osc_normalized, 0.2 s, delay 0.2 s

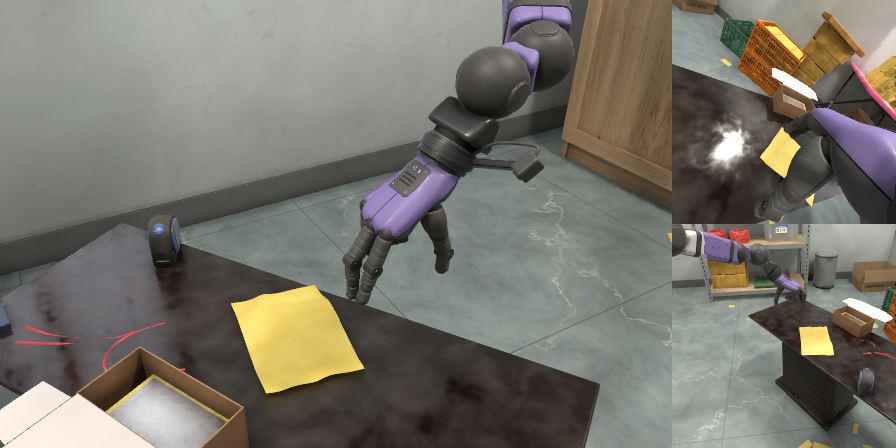R 412 319 549, 0 0 -100, 100 0 0, 93, tips 15 -10 122, 24 103 119, 6 105 123, -9 32 79, -18 33 70. Base. Camera 741 782 974, -40 -75 -53, -88 48 -1

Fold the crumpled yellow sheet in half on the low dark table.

[-0.001, -0.001, -0.092, 0.000, 0.000, 0.000, -1.00, 0.000, 0.000, 0.000, 0.000, 0.000, 0.000, 0.000, 0.000, 0.000, 0.000, 0.000, 0.000, 0.000, 0.000, 0.000, 0.000, 0.000, 0.000]
